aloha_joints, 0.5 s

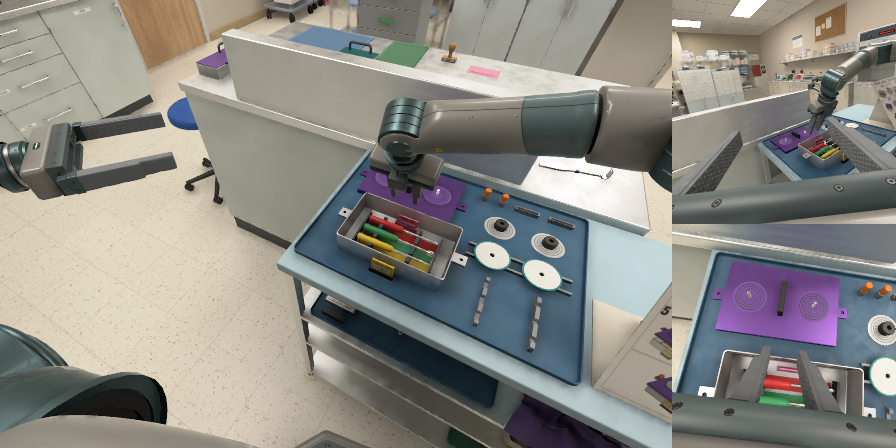R joints 95 7 -106 93 -112 79 101, 675 45 101, 43 -8 -90, -18 -98 0, 40. L joints -24 48 53 124 122 -58 139, 448 437 306, 72 -69 -7, -69 -72 4, 128. Torso joints 758. Base. Camera 128 28 600, 62 21 -76, 32 -95 0
[-0.423, 0.840, 0.920, 2.167, 2.129, -1.012, 2.433, 1.00, 1.660, 0.114, -1.846, 1.616, -1.954, 1.371, 1.771, 0.31, 0.758, 0.000, 0.000, 0.000]

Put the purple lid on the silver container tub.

[-0.424, 0.839, 0.920, 2.167, 2.130, -1.013, 2.432, 1.00, 1.592, 0.033, -1.841, 1.168, -1.926, 1.236, 1.439, 0.29, 0.758, 0.000, 0.000, 0.000]
